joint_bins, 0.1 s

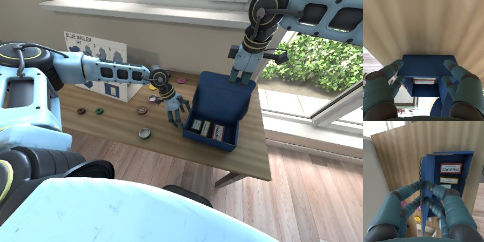R joints 124 16 -109 83 -70 80 62, 526 -32 262, 25 -1 -97, -97 0 -25, 0, tips 19 -8 130, 19 6 131, -19 6 130, -19 -7 131. L joints 106 55 -120 111 -68 52 44, 439 136 75, 0 -44 -90, 100 1 -1, 77, tips 19 47 131, 19 -47 131, -19 -48 131, -19 47 131. Torso joints 586. Base. Head 20 55. Camera 119 26 535, 53 20 -82, 35 -94 0

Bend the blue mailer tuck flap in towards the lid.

136 130 123 146 116 119 144 0 128 128 128 128 128 128 128 128 128 128 128 128 128 128 128 128 128 128 128 177 128 128 128 128 128 128 128 128 128 128 128 128 128 128 128 128 128 128
